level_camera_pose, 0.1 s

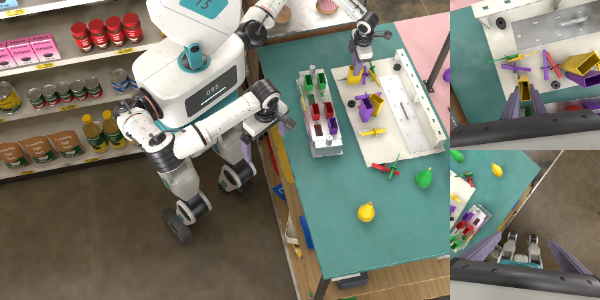R 42 1361 808, 0 100 0, -76 0 -64, 128. L 416 1634 1300, -1 100 0, 10 0 -99, 25. Base. Camera 1728, -5 86 50, 100 6 0
R511840452500600500424500436128 L604908575499600500510500401025 B500500500

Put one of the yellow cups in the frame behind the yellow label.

L604902574499600500512500401021
